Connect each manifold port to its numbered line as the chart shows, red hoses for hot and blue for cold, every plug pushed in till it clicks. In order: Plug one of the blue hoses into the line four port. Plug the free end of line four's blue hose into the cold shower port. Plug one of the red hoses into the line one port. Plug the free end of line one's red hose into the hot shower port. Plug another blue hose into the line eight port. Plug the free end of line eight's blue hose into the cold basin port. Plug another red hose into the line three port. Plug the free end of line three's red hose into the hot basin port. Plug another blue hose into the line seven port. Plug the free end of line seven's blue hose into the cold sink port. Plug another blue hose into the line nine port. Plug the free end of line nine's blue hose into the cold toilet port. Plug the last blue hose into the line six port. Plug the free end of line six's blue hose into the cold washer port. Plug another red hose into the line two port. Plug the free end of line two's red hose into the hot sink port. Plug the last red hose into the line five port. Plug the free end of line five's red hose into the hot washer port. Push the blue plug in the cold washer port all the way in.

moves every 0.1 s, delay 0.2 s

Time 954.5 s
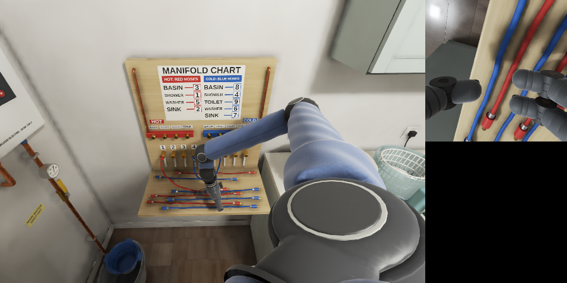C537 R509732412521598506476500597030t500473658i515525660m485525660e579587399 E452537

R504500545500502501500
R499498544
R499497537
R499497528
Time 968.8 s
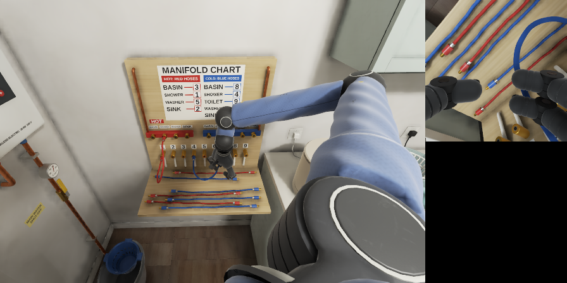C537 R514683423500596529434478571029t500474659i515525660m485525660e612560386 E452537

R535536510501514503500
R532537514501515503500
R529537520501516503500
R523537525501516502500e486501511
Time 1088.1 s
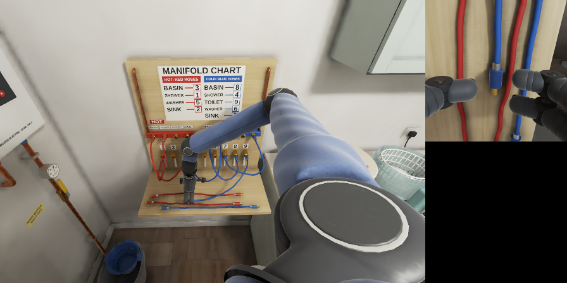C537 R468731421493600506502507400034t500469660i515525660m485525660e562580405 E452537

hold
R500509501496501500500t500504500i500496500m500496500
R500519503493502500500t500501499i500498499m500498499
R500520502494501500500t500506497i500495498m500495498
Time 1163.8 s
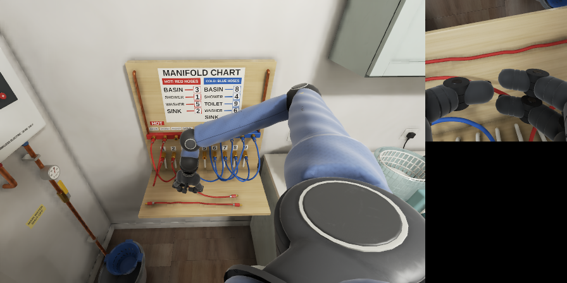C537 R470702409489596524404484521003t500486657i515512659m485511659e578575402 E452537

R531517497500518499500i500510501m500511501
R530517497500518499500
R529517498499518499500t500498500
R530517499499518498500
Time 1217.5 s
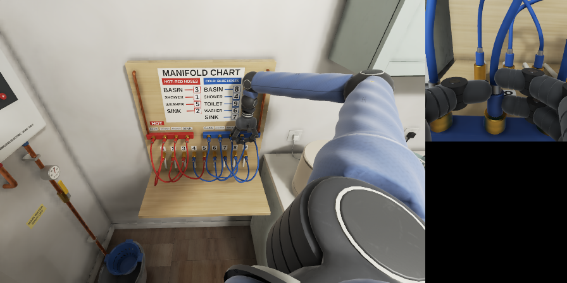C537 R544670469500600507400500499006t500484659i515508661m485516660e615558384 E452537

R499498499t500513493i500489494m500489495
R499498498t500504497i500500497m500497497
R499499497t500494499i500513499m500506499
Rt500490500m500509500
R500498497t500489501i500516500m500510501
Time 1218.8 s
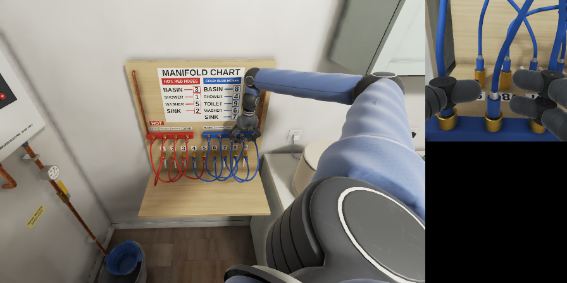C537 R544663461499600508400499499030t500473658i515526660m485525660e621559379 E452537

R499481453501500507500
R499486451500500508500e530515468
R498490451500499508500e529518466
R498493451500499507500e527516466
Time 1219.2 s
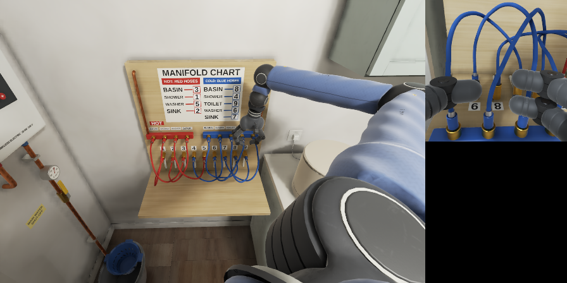C537 R543654443490599511400491499029t500474658i515525660m485525660e635563366 E452537

R498494450500500507500e526516464
R498496450499500507500e524516464
R497498450499500506500e522514464
R497501450500500505500e521513464
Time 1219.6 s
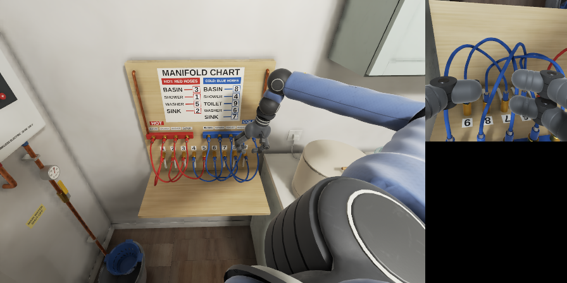C537 R542650422480597512402480498029t500474658i515525660m485525660e647570350 E452537

R498503449500499505500e519513463
R498504450499499504500e518515463
R497505452499500504500
R497506456e515495470
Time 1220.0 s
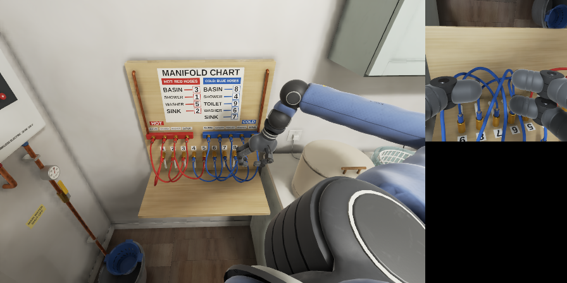C537 R540651401473595513404473498029t500474658i515525660m485525660e656576335 E452537

R498506462e514479477
R498505472e510474483
R498503481500500501500e507477488
R499501490e504489491
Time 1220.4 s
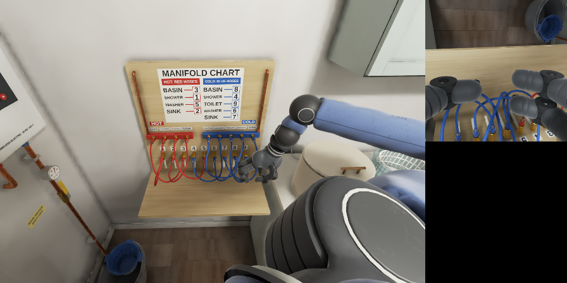C537 R539654382470594513405470498029t500474658i515525660m485525660e661574324 E452537

Re502498494
R499499499
hold
hold
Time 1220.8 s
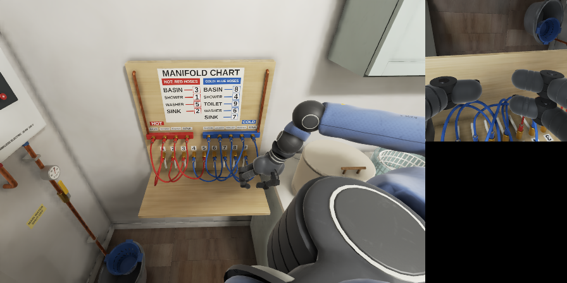C537 R539655377469594514405469498029t500474658i515525660m485525660e663568322 E452537

hold
hold
R498499499
hold
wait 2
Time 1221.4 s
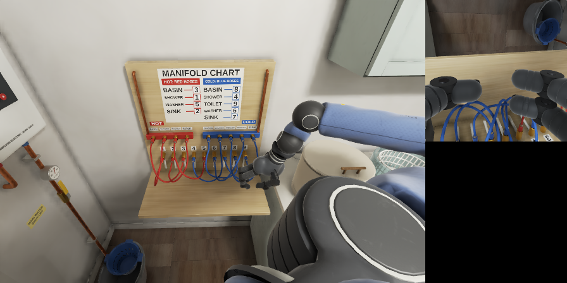C537 R539655377469594513405469498029t500474658i515525660m485525660e663568322 E452537

hold
hold
hold
hold
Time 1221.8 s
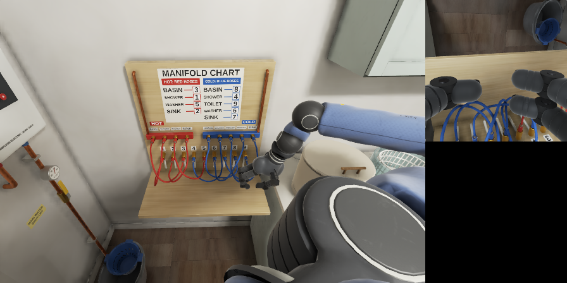C537 R538655377469594513405469498029t500474658i515525660m485525660e663568322 E452537

hold
hold
hold
hold
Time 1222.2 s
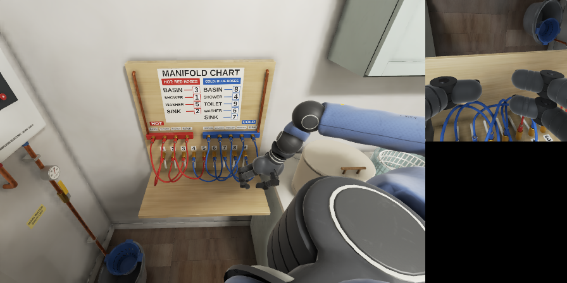C537 R538655377469594513405469498029t500474658i515525660m485525660e663568322 E452537

done
